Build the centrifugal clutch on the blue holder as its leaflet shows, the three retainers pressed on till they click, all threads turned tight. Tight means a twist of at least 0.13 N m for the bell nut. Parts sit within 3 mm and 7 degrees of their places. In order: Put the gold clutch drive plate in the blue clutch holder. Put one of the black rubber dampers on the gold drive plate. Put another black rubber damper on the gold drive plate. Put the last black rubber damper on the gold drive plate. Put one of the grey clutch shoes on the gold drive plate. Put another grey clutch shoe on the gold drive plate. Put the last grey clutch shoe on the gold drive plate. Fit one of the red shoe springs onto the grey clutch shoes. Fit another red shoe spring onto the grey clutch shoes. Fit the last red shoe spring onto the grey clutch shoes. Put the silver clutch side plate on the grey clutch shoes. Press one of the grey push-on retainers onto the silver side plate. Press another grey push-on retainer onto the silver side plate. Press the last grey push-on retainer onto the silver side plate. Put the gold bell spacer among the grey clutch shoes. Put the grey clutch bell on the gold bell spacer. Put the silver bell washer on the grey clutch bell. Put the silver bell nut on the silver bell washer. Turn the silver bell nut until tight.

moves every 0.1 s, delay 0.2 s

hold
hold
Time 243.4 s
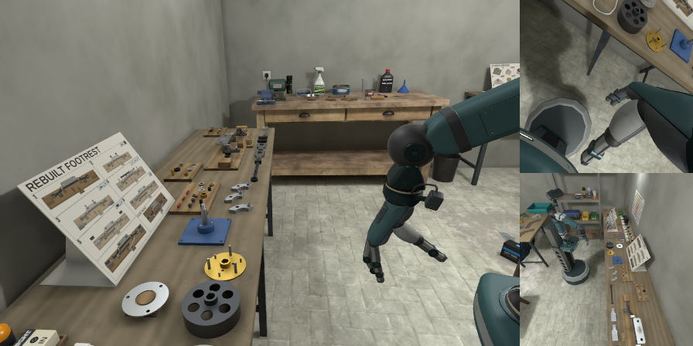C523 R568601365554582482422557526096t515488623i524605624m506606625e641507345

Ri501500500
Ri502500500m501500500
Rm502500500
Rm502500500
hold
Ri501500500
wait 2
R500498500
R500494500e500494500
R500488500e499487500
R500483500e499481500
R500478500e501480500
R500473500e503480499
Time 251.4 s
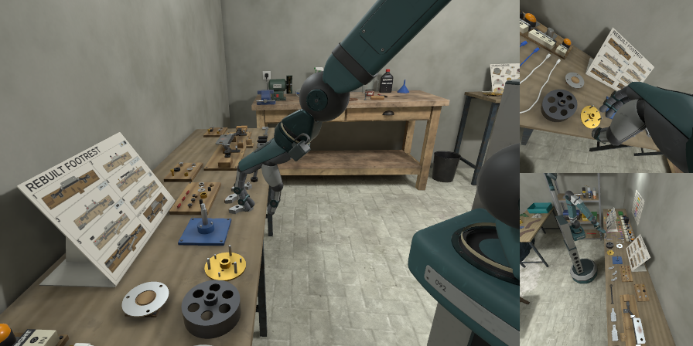C523 R493571370500600500408500540033t515523625i524571625m506571625e581460335

B532503583
B531503582
B531503581
R500500499500500501500 B530503578
R500500499 B529503575
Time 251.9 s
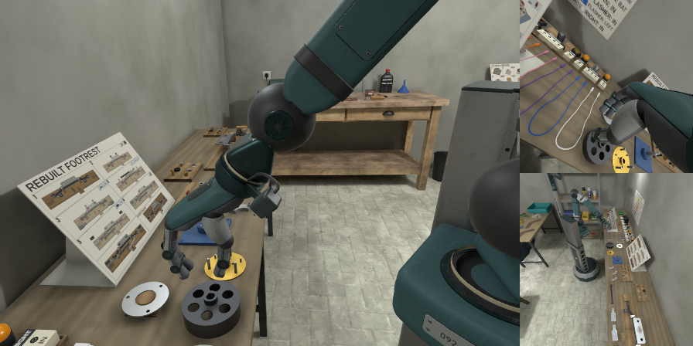C523 R477572330500600500401500512033t515523625i524571625m506571625e572460323

B527503572
B526502568
B525502564
R500500500 B523502561
B521502557
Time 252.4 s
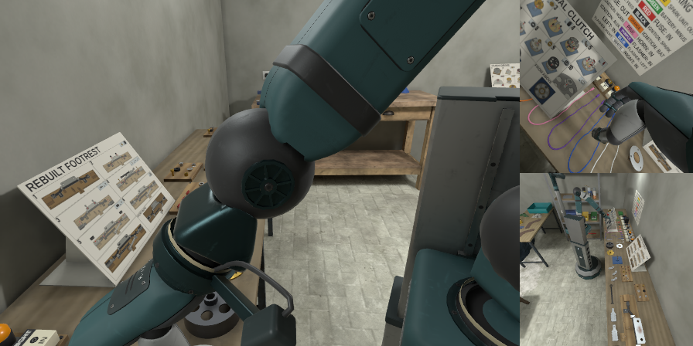C523 R473572284500600500402500482033t515523625i524571625m506571625e565460305

B519502551
B517502546
B515502541
B513501535
R500499501 B511501529
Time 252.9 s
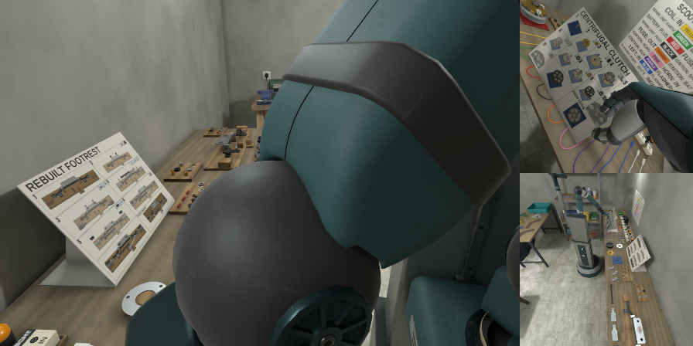C523 R477572256500600500407500464033t515523625i524571625m506571625e564460294

B509501524
B506501518
B503501511
R500500501
B494501504
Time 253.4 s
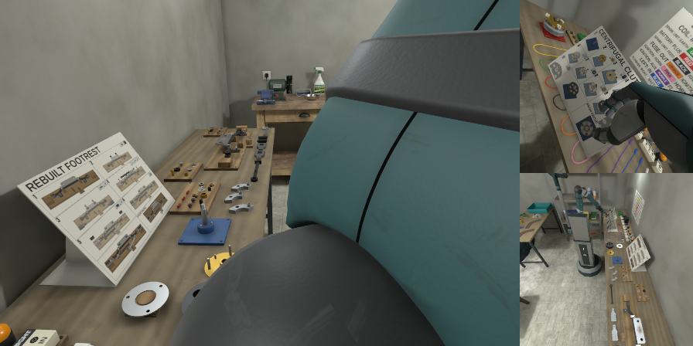C523 R480571246500600500410500457033t515523625i524571625m506571625e564460289

B483501505
B471501510
B461500517
B452499520
R500500500 B445499520
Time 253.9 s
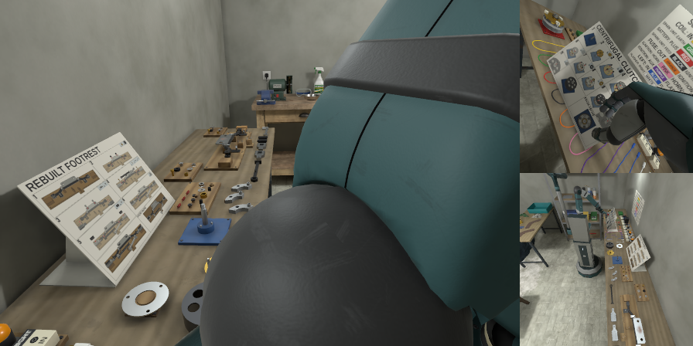C523 R483571256500600500410500457033t515523625i524571625m506571625e567460300

B439499519
B435498519
B433498519
B433498517
B435497516
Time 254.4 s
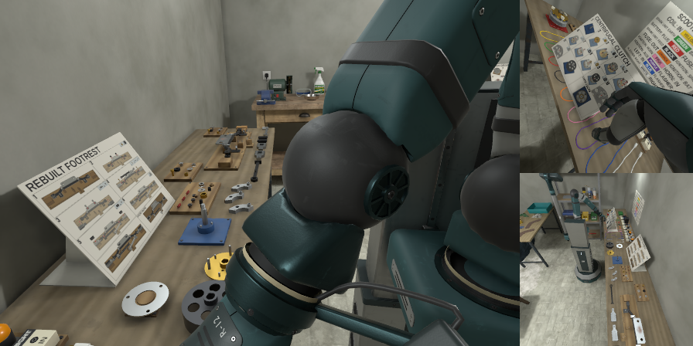C523 R492571284500600500412500453033t515523625i524571625m506571625e573460332

B439497515
B445498511
B452498508
B461498506
B471498503
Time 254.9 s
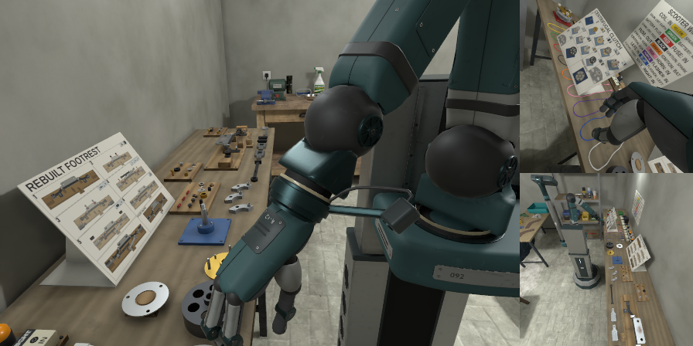C523 R499571311500600500414499449033t515523625i524571625m506571625e579460363

B482498500
hold
hold
hold
hold
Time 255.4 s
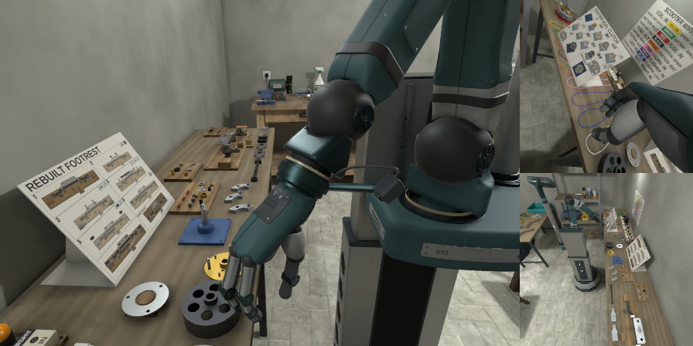C523 R501571319500600500415500448033t515523625i524571625m506571625e580460371

hold
hold
R499501501500501500500 B500500500
R494506510500503500500
R488512521500507500500
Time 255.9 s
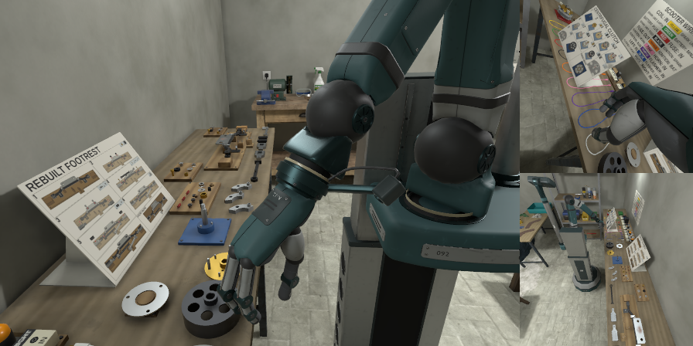C523 R501572319500600500414500448033t515523625i524571625m506571625e580460371

R483518532500511500500
R479521540500513500500
R479522545500514500500
R480523547501514500500
R481523548501514500500
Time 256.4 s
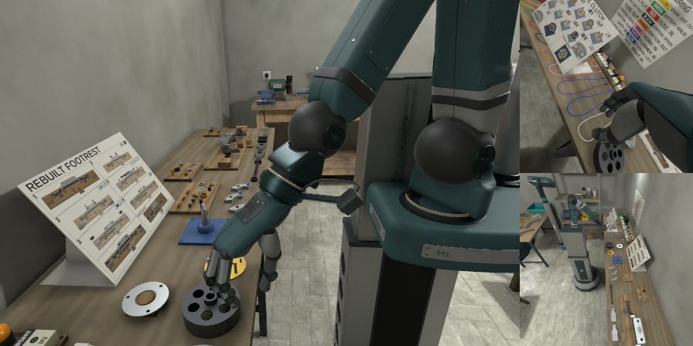C523 R492581335500600499406500466033t515523625i524571625m506571625e571461369

R481522549501514501500
R483522550501514501500
R485522550501514501500
R486522550501514500500
R488523551501513500500
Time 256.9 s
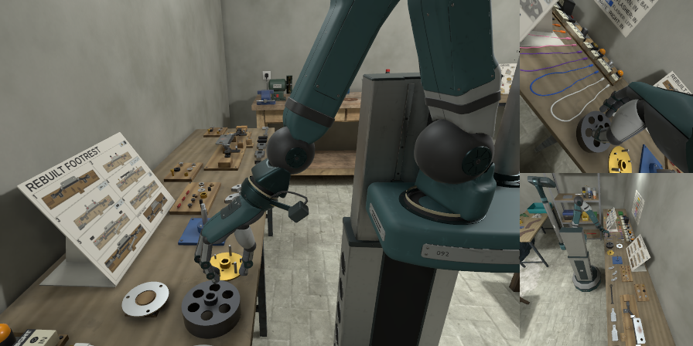C523 R483593359500600499400500491033t515523625i524571625m506571625e555464370

R489523552501513501500
R491523552501513501500
R492523551501513500500
R493523550501512500500
R495520544501510500500
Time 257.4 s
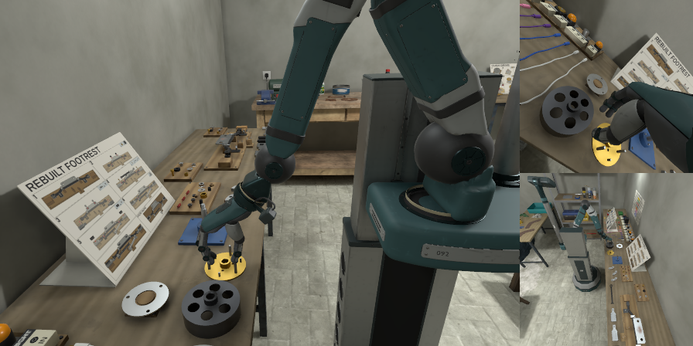C523 R477606384500600499401500515033t515523625i524571625m506571625e539472379

R497517536501508500500
R499512526501506500500
R500507517500504501500
R500503509
hold
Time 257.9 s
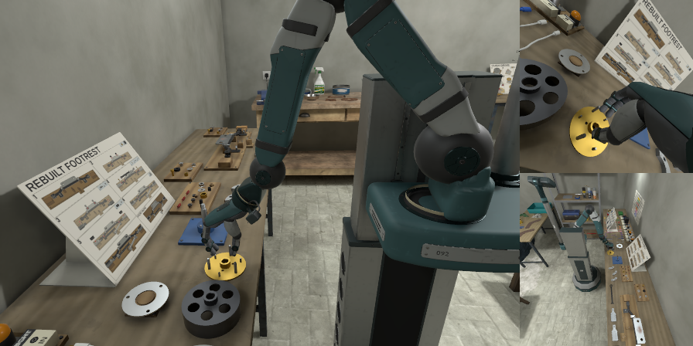C523 R475613400500600500404500529033t515523625i524571625m506571625e532478387

hold
R501500501500500500500
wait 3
R500504500
R500509500
R499513500
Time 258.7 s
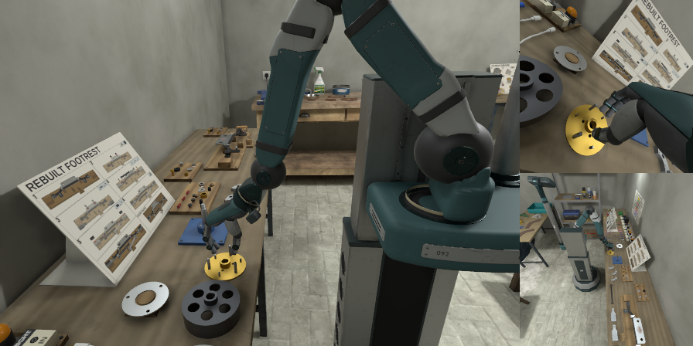C523 R475614401500600500404500529033t515523625i524571625m506571625e531479388

R499514500
R500513500
R501511500
R501509500
R500507500
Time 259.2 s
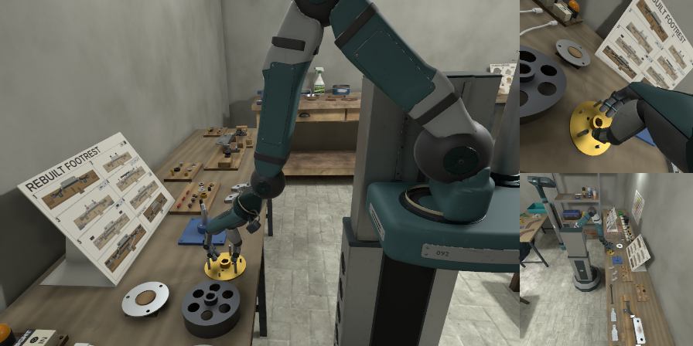C523 R475621401500600500404500529033t515523625i524571625m506571625e526484390

hold
hold
hold
Rt500506500i500489500m500489500
hold
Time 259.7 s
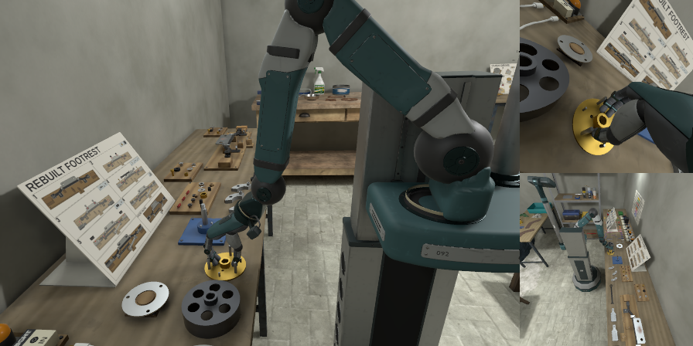C523 R475623401500600500404500529033t515523625i524571625m506571625e524485390

Ri500494500m500494500
Rt500501499i500498499
Rt501511497i499495498m500495497
Rt502520494i498489497m500490496
Rt502526491i497486495m500487494
hold
Rt502525491m499488495
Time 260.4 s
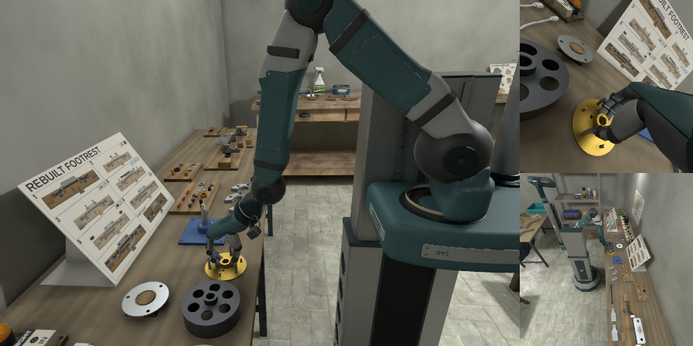C523 R475623401500600500404500529019t516528624i524562625m506563625e524485390

hold
hold
R493491498500499500500
R484481496500498500500
R475474493500496500500
